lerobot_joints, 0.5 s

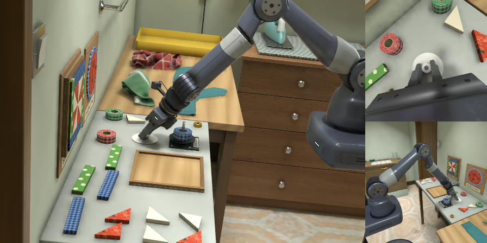R joints -2 65 73 -56 20 -99, 688 -39 19, 49 -27 -83, -48 -88 0, 24. Torso joints 541. Base. Camera 728 1629 736, -9 -93 -37, -99 5 11
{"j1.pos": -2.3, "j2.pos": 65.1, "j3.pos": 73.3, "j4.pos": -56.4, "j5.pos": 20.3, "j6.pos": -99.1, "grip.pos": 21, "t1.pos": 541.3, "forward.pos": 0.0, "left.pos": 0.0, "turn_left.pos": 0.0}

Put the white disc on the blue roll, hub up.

{"j1.pos": -2.4, "j2.pos": 58.7, "j3.pos": 78.2, "j4.pos": -53.3, "j5.pos": 21.2, "j6.pos": -102.3, "grip.pos": 0, "t1.pos": 541.3, "forward.pos": 0.1, "left.pos": 0.1, "turn_left.pos": 0.0}
